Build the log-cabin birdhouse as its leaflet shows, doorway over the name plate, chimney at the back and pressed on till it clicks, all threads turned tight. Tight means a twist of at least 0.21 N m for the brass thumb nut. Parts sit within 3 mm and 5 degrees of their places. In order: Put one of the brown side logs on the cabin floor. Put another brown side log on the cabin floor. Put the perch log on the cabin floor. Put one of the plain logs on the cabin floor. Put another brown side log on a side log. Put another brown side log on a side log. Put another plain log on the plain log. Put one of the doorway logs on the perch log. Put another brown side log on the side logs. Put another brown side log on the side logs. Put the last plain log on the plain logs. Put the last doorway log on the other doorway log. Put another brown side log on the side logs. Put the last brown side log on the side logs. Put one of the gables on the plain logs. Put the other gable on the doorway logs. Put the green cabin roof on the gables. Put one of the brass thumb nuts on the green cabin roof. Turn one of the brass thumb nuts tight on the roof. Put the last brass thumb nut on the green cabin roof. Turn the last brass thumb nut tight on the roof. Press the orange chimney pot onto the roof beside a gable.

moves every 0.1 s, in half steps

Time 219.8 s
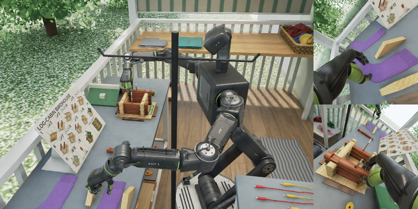C531 R451697628512599490484492402018t515530624i524563625m507563625r490543556l478542551e520653662 L439695419500600494598499482035t515478625i523428625m506427626r490460566l478461559e537656421

R502484499499500496500
R502482499498500494500
R502488499499500496500
R502492499
hold
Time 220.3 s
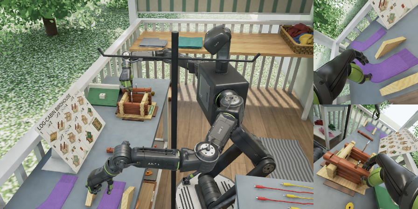C531 R451695628515598490484492402018t515530624i524563625m507564625r490543556l478542551e519652661 L439695419499600494598500482035t515478625i523428625m506427626r490460566l478461559e537656421

hold
R504500499501502502500
R506500498501504504500
R504500499
R504500499
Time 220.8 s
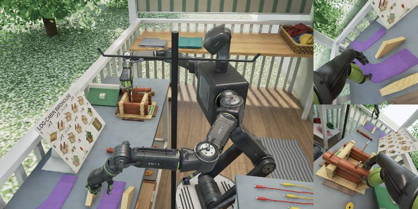C531 R451695628513599490482492402018t514530624i524563625m507564625r490543556l478542551e520652663 L439695419499600494598499482035t515478625i523428625m506427626r490460566l478461559e537656421

R504506499
R504512499t505525490m499487494
R502512499
R502510499
R503510497500500497500t504527490i497487496
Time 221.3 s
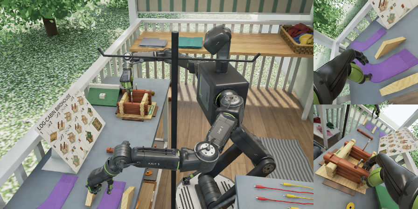C531 R451697628513599490482492402018t515530624i524563625m507563625r490543556l478542551e520653662 L439695420499600494598500482035t515478625i523428625m506427626r490460566l478461559e537656421

R502510499500500494500t504529489m499487495
R502510499t505530488i498486495m499486494
Ri498486495
Rt505529488
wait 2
R502502499
R502494499
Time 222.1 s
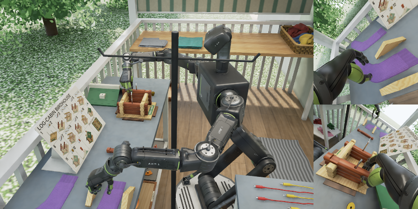C531 R451697628515598490482493402018t515530624i524563625m507563625r490543556l478542551e519653662 L439695419499600494598500482035t515478625i523428625m506427626r490460566l478461559e537656421

R502494496500498500500
R502496496499496498500
R502500496
R500502494499500496500t504528489i498487496m499487495
R500506494498500494500e484496490
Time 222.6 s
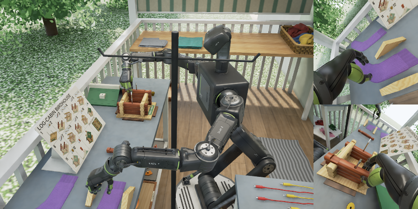C531 R451697628517598490484493402018t515530624i523563625m506563624r490543556l478542551e518653661 L439694420499600494598500482035t515478625i523428625m506427626r490460566l478461559e537656421

R500510494498500494500
R502510496
R502510496t504527490i499489496m499489496
hold
hold
R502500496
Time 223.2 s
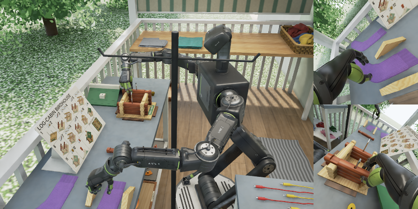C531 R451698628519597489484492402018t515529624i524562625m506563625r490543556l478542551e516652660 L439695420499600494598500482035t515478625i523428625m506427626r490460566l478461559e537656421

R502492496
R502492496
hold
R502492493500496500500
R501492492500494500500
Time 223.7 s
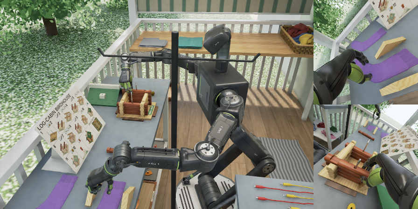C531 R451697627520597490485493401018t515529624i524562625m505563625r490543556l478542551e516652660 L439695420499600494598499482035t515478625i523428625m506427626r490460566l478461559e537656421

R501494492
Rt503526491m500490496
Ri498490497
Rm500491496
Rt503525491
R502498493
R502502493
